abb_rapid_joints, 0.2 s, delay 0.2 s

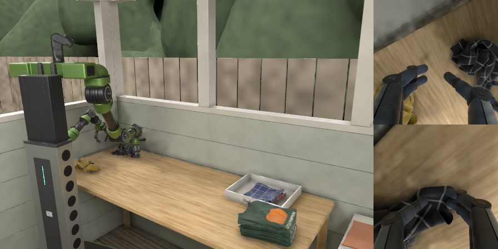R joints -12 29 59 25 -55 139, 670 -52 818, 0 -1 -100, -70 -71 1, 34, tips 0 -23 145, 12 27 148, -12 27 148. L joints 3 9 107 28 -83 135, 571 195 937, 8 2 -100, 70 -71 4, 30, tips 0 24 145, 12 -23 147, -12 -23 146. Torso joints 662. Base. Camera -1321 -1398 1659, 88 40 -25, 40 -91 -2
T_ROB_R: MoveAbsJ [-12.5,28.7,58.9,24.8,-55.5,138.5], vmax, fine, tool0;
T_ROB_R: g_MoveTo 33.8;
T_ROB_R: Set_thumb [0.0,-23.5,145.4];
T_ROB_R: Set_index [11.5,27.4,147.7];
T_ROB_R: Set_middle [-11.5,27.4,147.5];
T_ROB_L: MoveAbsJ [2.6,9.3,106.7,27.9,-83.1,135.2], vmax, fine, tool0;
T_ROB_L: g_MoveTo 29.5;
T_ROB_L: Set_thumb [0.0,23.8,145.4];
T_ROB_L: Set_index [11.5,-22.9,147.1];
T_ROB_L: Set_middle [-11.5,-22.8,146.4];
Set_torso [661.8];
Set_base [0.0,0.0,0.0];

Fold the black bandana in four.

T_ROB_R: MoveAbsJ [-12.4,28.5,58.7,25.1,-55.1,138.2], vmax, fine, tool0;
T_ROB_R: g_MoveTo 15.6;
T_ROB_R: Set_thumb [0.0,-15.5,143.4];
T_ROB_R: Set_index [11.5,18.0,144.9];
T_ROB_R: Set_middle [-11.5,17.4,145.0];
T_ROB_L: g_MoveTo 29.8;
T_ROB_L: Set_thumb [0.0,24.0,145.5];
T_ROB_L: Set_index [11.5,-23.7,146.9];
T_ROB_L: Set_middle [-11.5,-22.9,146.3];
Set_base [-0.1,0.1,0.0];
